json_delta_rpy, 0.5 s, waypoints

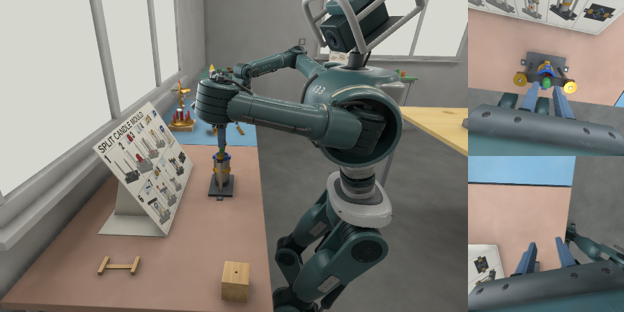R 380 -297 173, -1 0 -100, -92 -39 0, 38. L 409 -32 183, -1 -3 -100, 8 -100 3, 29. Base. Camera 216 826 558, 15 -89 -44, -98 -18 2

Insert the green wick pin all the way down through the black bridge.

{"right": {"position": {"x": 0.0, "y": 0.1, "z": -0.3}}, "left": {"position": {"x": -28.9, "y": 59.7, "z": 59.1}, "rotation": {"roll": -0.1, "pitch": -0.1, "yaw": 0.0}, "grip": 0.72}}
